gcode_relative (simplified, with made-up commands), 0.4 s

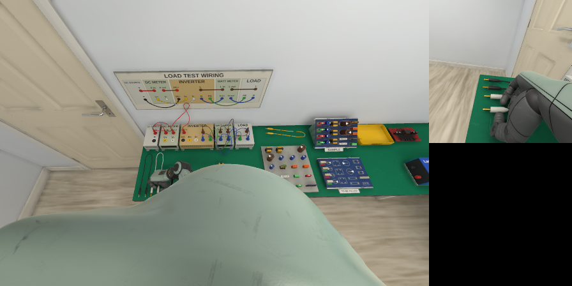R 236 397 1, -40 10 -91, 10 99 7, 9, tips 22 36 128, 24 76 131, 8 52 90, -14 48 80. Base. Head 15 61. Camera 93 17 1002, 46 12 -88, 26 -97 0

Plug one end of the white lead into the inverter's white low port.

G91 G1 X-0.7 Y0.3 Z-3.2 A0.0 B0.0 C0.0 S9.0
